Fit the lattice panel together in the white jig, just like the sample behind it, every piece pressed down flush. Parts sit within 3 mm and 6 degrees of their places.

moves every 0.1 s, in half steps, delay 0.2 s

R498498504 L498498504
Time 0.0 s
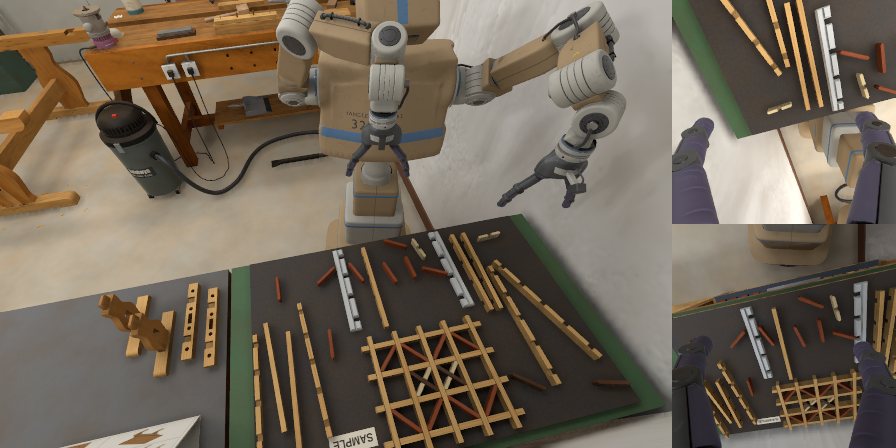C552 R526632396500600500600500494126t500426646i500574647e483561436 L618637371500600500400500506126t500575646i500426647e631566425

hold
R498500504e500498494 Le500498494
Re497494488 Le505494492
Re495490484 L498498502e509490491
Re493486483 Le511488491
Re493484481 L498500504e513486491
Re494482479 Le515484491
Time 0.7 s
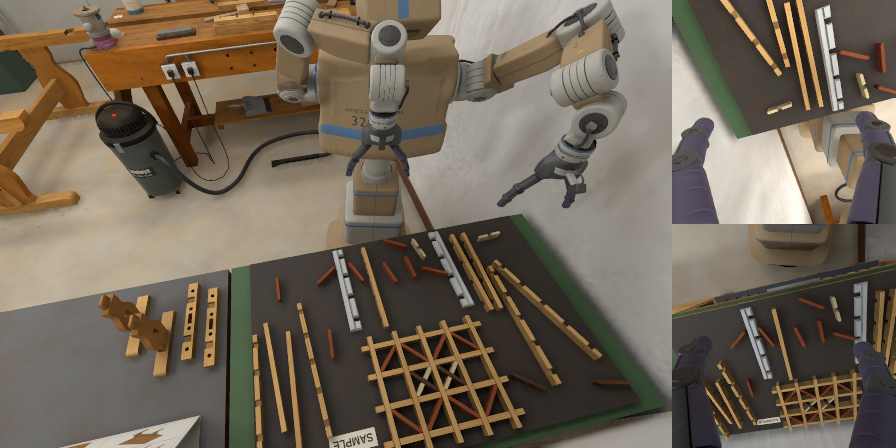C552 R526632396500600500600500494126t500426646i500574647e482558434 L618637371500600500400500506126t500575646i500426647e633564424

Re494480477 Le513480489
Re494478477 Le513480487
Re496480480 Le511480487
Re498480480 Le511482489
Re497484482 L498496504e509484489
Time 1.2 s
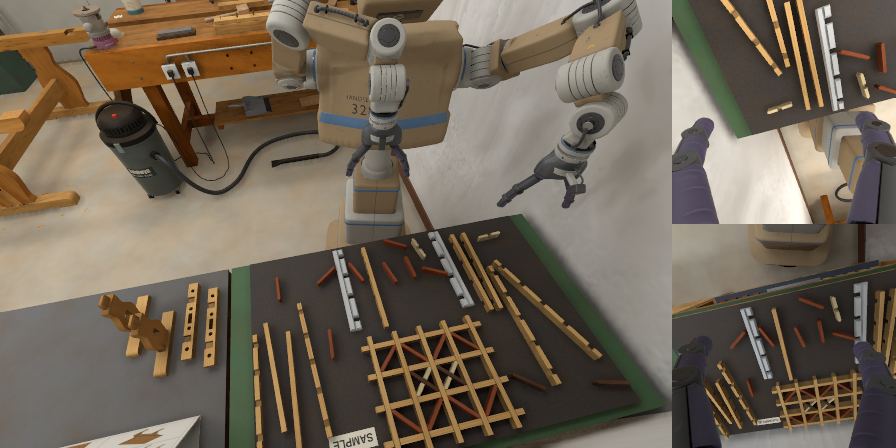C552 R526632397500600500600500494126t500426646i500574647e480554429 L618637371500600501400500506126t500575646i500426647e636559423

Re499486484 Le505484490
R496496502e501486488 Le503486490
Re501490490 Le503490492
L498494504
hold
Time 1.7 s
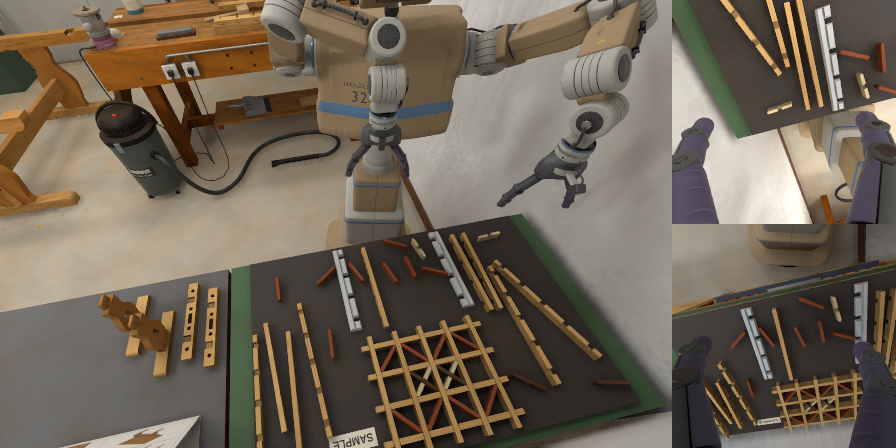C552 R526632396500600500600500494126t500426646i500574647e479549425 L618637371500600500400500506126t500575646i500426647e639554421

hold
hold
hold
hold
B500498496
B500493485
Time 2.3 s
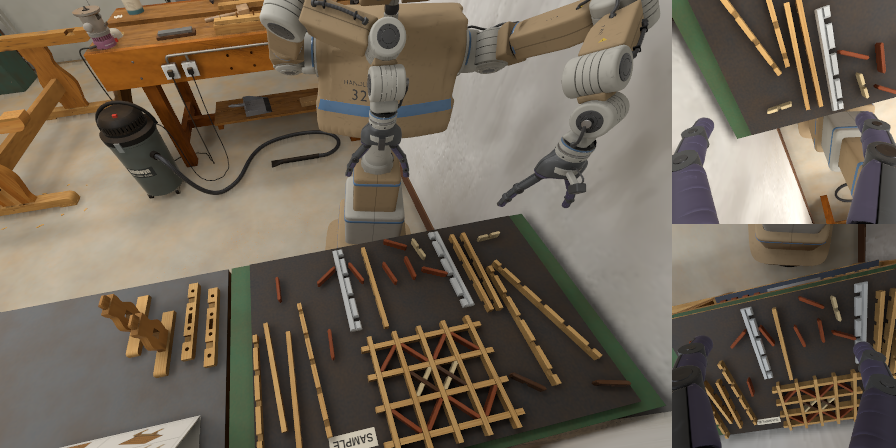C552 R526632396500600500600500494126t500426646i500574647e479548425 L618637371500600500400500506126t500575646i500426647e639553421

B499486469
B499480453
B499475441
B498471433
B498470431
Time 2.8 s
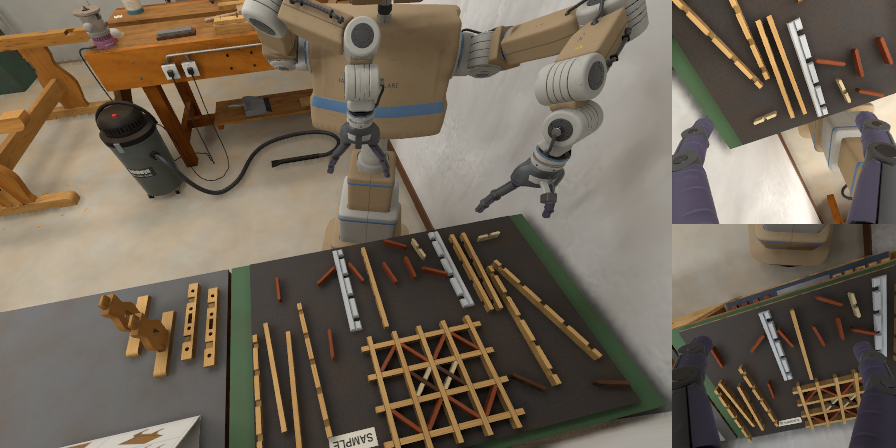C552 R507632400500600500598500481126t500426646i500574647e463548434 L595637363500600500402500519126t500575646i500426647e622553409

R504496506 B498471432
B498473437
B498477447
B499484463
L502498502 B500491480
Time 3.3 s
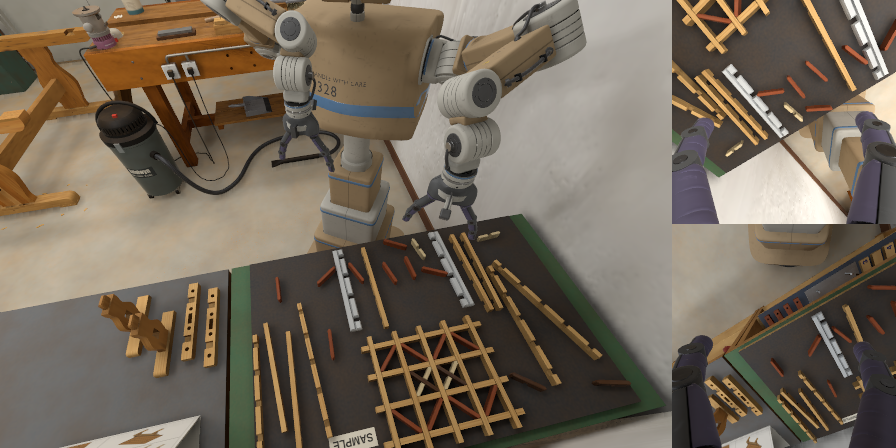C552 R476632411500600500592500460126t500426646i500574647e444548451 L554637355500600500408500540126t500575646i500426647e595553396

B501496490
B505497484
B511494470
B516490454
B520487441
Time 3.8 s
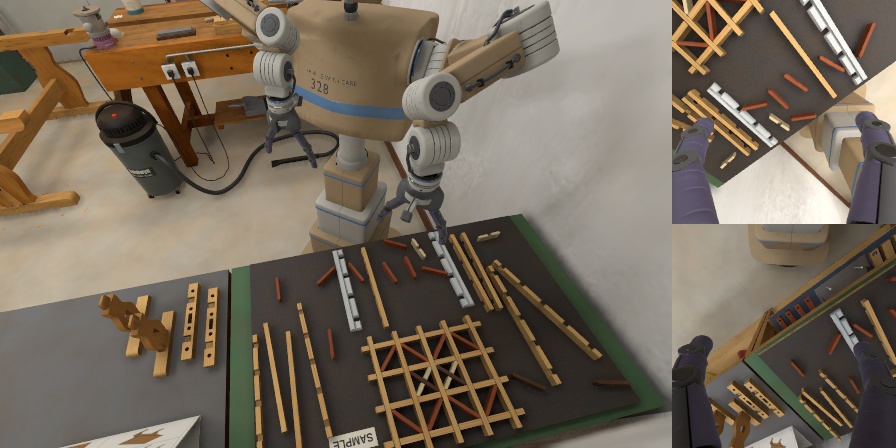C552 R467632415499600500588501453126t500426646i500574647e436548460 L540637353500600500412500547126t500575646i500426647e581553391

B522485433
B523485430
B522485432
B521486438
B518488447
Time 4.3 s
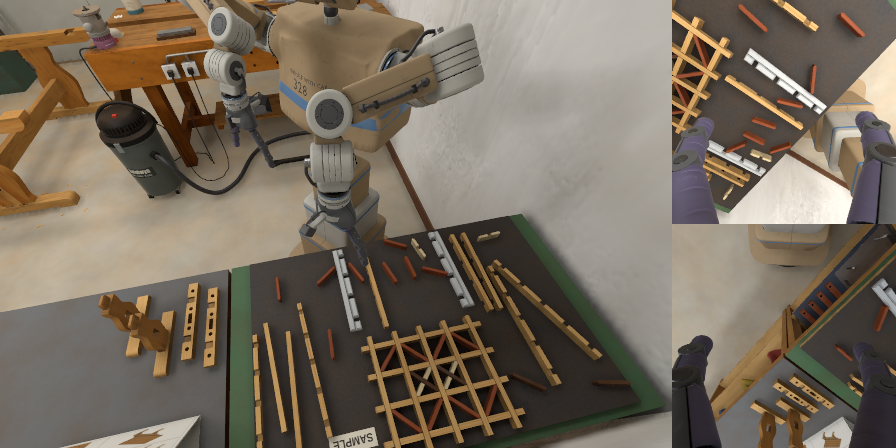C552 R436632422500600500574500432126t500426646i500574647e417548475 L491637345500600500426500567126t500575646i500426647e539553370

B513492462
B508495477
hold
hold
hold
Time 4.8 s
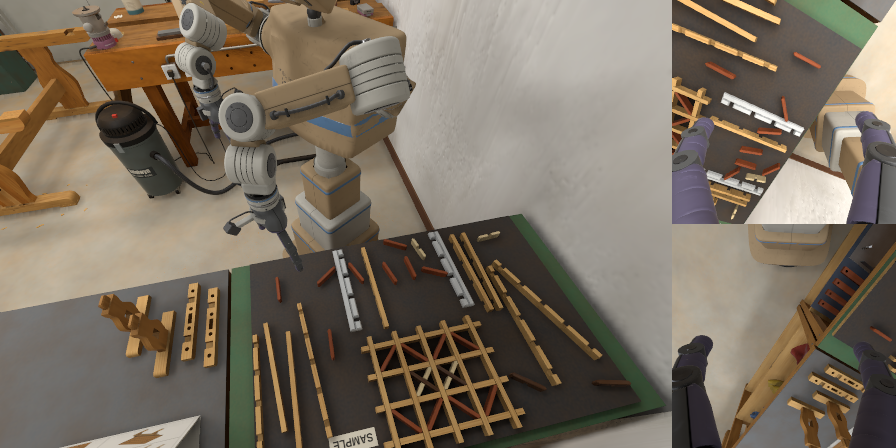C552 R422632429500600500565500424126t500426646i500574647e410548483 L467637345501600500435500576126t500575646i500426647e519553364

hold
hold
hold
hold
hold
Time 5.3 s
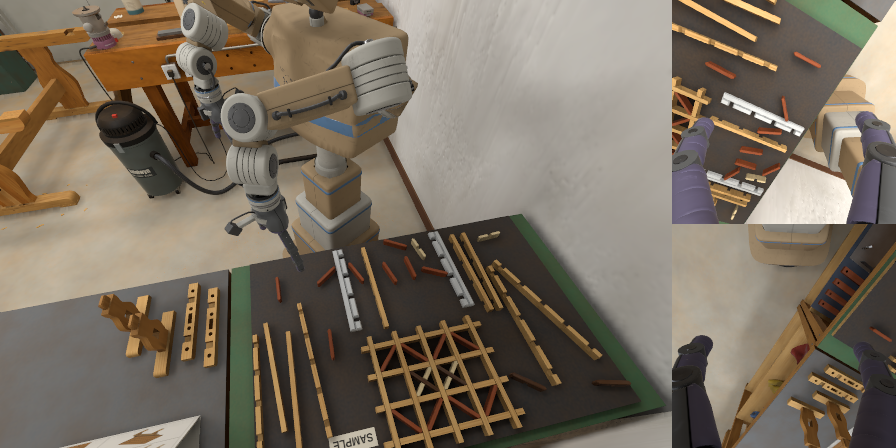C552 R422632429500600500565500424126t500426646i500574647e410548483 L468637345500600500435500576126t500575646i500426647e518553364

hold
hold
L509508507500494500500t500496500i500505500
L523522508500486500500t500488500i500512500
L545544512500474500500t500488500i500512500
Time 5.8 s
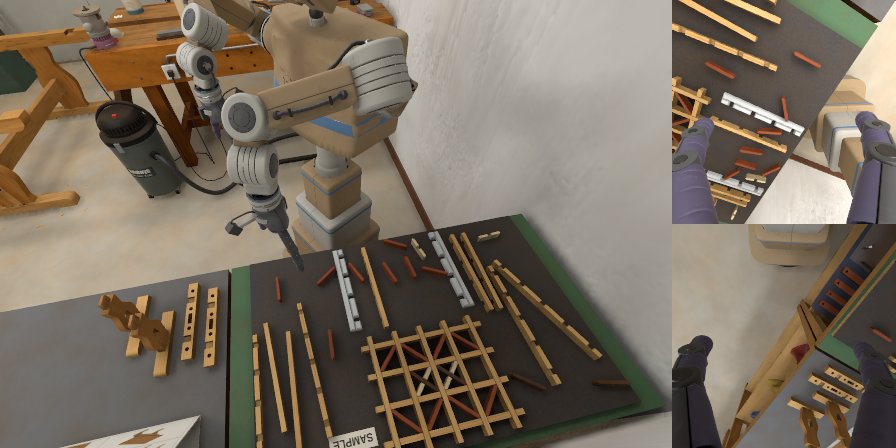C552 R422632429500600500565500424126t500426646i500574647e410548483 L469638345500600500434500575126t500574646i500427647e519554364

L565564515500464500500t500490500i500511500
L577578518500460500500t500493500i500511500
L583586521500458500500t500495500i500511500e571570467
L585588521500456500500t500495500i500511500
L585588521500456500500t500494500i500511500e576580482
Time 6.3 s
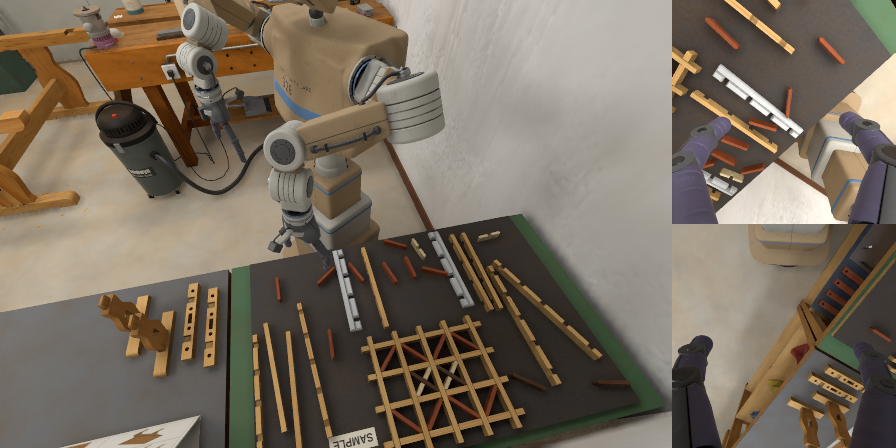C552 R423632429500600500565500424126t500426646i500574647e410548483 L486656348500600500414500550095t500558646i500446647e535566356

L587590521500456500500t500493500i500511500
L587590521498456500500t500492500i500511500e576580500
L587588521498456500500t500492500i500512500e575578510
L587588519500456500500t500492500i500512500e571572518
L581582516500458500500t500492500i500512500e562556525
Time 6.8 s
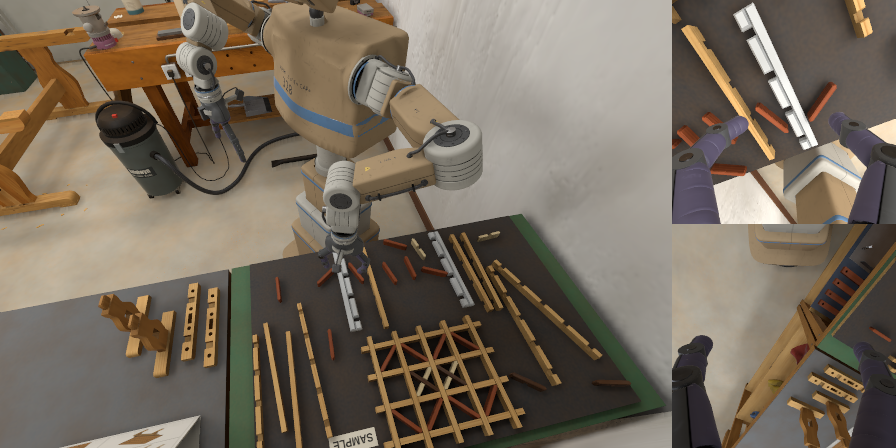C552 R422632429500600500565500424126t500426646i500574647e410548483 L508681353500600500401500512068t500547646i500462647e556587355

Re504502496 L571570516498462500500t500492500i500513500e550540524
L553554514498470500500t500489500i500512500
L533532509500480500500t500488500i500506500
L516512505t500487500i500504500
Lt500487500
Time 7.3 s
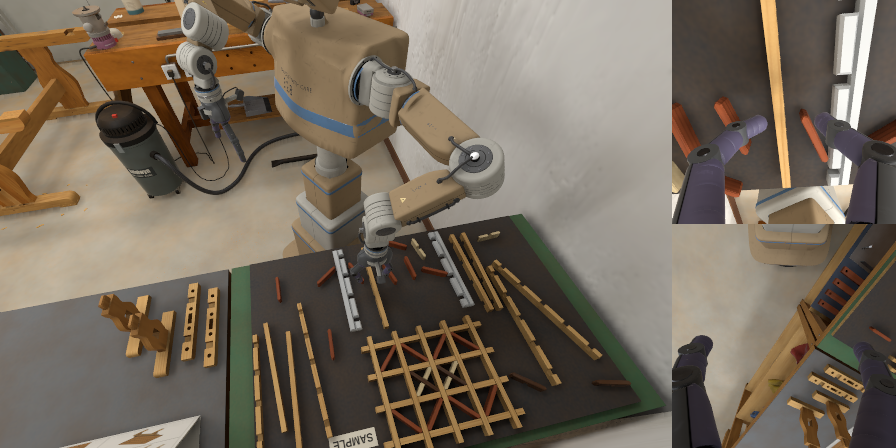C552 R422632429500600500565500424126t500426646i500574647e410548483 L525698355500600500402500481037t500532647i500479647e568596359

Lt500493498i500513496
Lt500495500i500501500
Lt500498500i500499500
hold
hold
